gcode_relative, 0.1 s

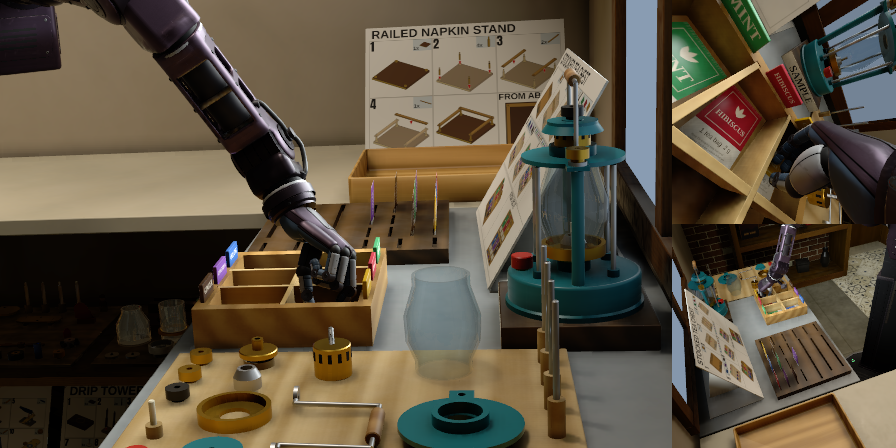R 222 -600 853, -36 -20 -91, 69 -72 -11, 8, tips 13 29 104, 20 50 105, 5 50 106, -8 34 55, -18 33 50. Base. Camera -390 -1686 1263, 49 84 -24, 85 -52 -6

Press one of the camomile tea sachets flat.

G91 G1 X0.2 Y0.2 Z-1.3 A0.0 B0.0 C0.0 S8.7
